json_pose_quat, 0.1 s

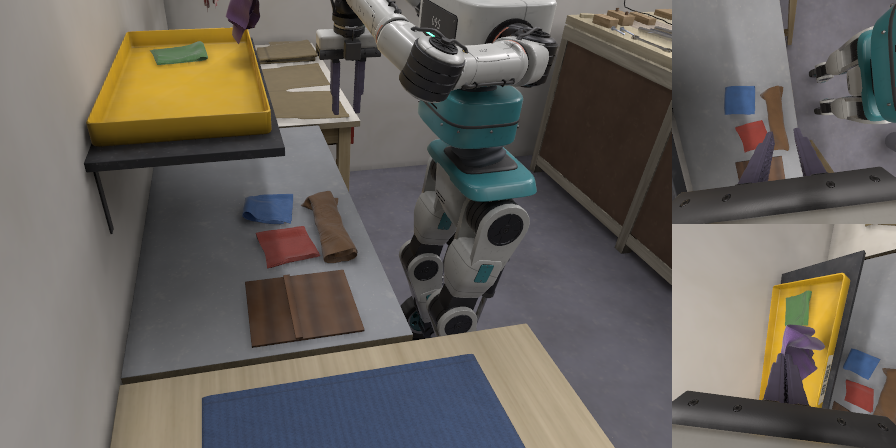R 554 -104 566, 75 -2 -66, -66 2 -75, 2. L 380 94 314, 0 -7 -100, -100 2 0, 36. Base. Camera 657 1172 756, -19 -80 -56, -97 22 1
{"right": {"position": [0.554, -0.104, 0.566], "rotation": [0.287, -0.637, 0.652, -0.294], "gripper": 0.002}, "left": {"position": [0.380, 0.094, 0.314], "rotation": [0.025, 0.699, -0.714, 0.022], "gripper": 0.036}, "base": [0.000, 0.000, 0.000]}

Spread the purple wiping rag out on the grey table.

{"right": {"position": [0.585, -0.095, 0.568], "rotation": [0.307, -0.630, 0.643, -0.309], "gripper": 0.000}, "left": {"position": [0.380, 0.093, 0.314]}}
